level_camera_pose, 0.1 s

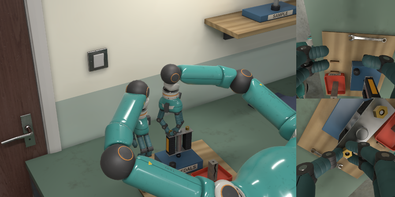R 71 905 1372, 0 100 -1, 91 -1 -42, 3, tips 0 -11 145, 12 8 146, -12 10 147. L -43 879 1201, -1 100 0, -44 0 90, 46, tips 0 32 129, 12 -31 131, -12 -31 131. Base. Camera 1962, -1 49 87, 100 1 0
R518726593500600499591499458003t500500500i500500500m500500500 L489720550499600500456500590046t500500500i500500500m500500500 B500500500

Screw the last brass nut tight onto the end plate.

R518726593500600499569499427000t500505498i500497498m500493497 Lt500500501
